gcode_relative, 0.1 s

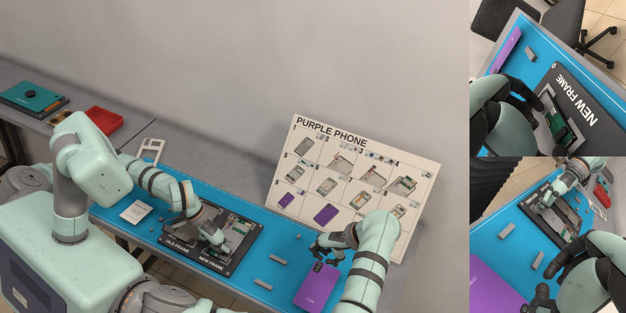R 508 -360 119, 0 0 -100, -13 99 0, 1, tips 15 29 91, 15 50 92, 6 36 62. L 415 -85 15, 14 4 -99, -19 98 2, 29, tips 13 -11 91, 13 -68 91, 5 -37 62. Base. Camera -193 -598 1053, 60 46 -66, 63 -77 4

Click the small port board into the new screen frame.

T1 G91 G1 X0.0 Y0.0 Z0.0 A0.0 B0.0 C0.0 S1.4
T2 G91 G1 X0.0 Y-0.2 Z3.3
